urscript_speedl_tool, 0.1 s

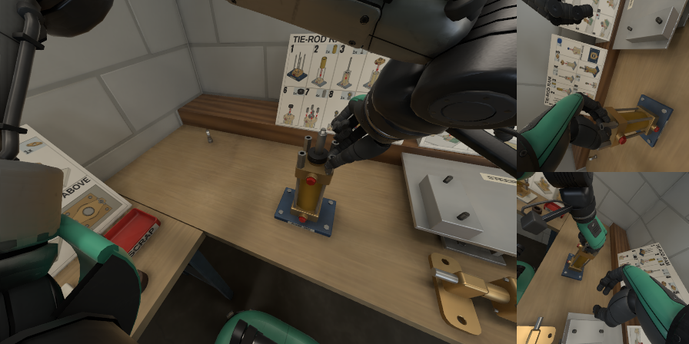R 316 135 175, 0 100 1, -73 -1 69, 26, tips 14 26 124, 24 67 125, 6 67 125, -10 40 66, -21 39 59. L 120 209 230, -41 87 29, -67 -7 -74, 7, tips 16 -36 124, 24 -58 125, 6 -58 125, -10 -40 62, -21 -39 56. Base. Head 24 36. Camera 1256, -5 71 71, 100 7 0

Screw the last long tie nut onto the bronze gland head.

speedl(in_tool([0.000, 0.000, 0.000, 0.00, 0.00, 0.00]), a=5) # right
rq_move(186) # right
set_thumb([0.000, 0.000, 0.000]) # right
set_index([0.000, 0.000, 0.000]) # right
set_middle([0.000, 0.000, 0.000]) # right
set_ring([0.000, 0.000, 0.000]) # right
set_little([0.000, 0.000, 0.000]) # right
speedl(in_tool([-0.001, 0.009, 0.004, 1.10, -0.15, 1.88]), a=5) # left
rq_move(255) # left
set_thumb([0.000, 0.000, 0.000]) # left
set_index([0.000, 0.000, 0.000]) # left
set_middle([0.000, 0.000, 0.000]) # left
set_ring([0.000, 0.000, -0.009]) # left
set_little([-0.002, -0.001, -0.010]) # left
set_base([0.000, 0.000, 0.00])
set_head([0.00, 0.00])
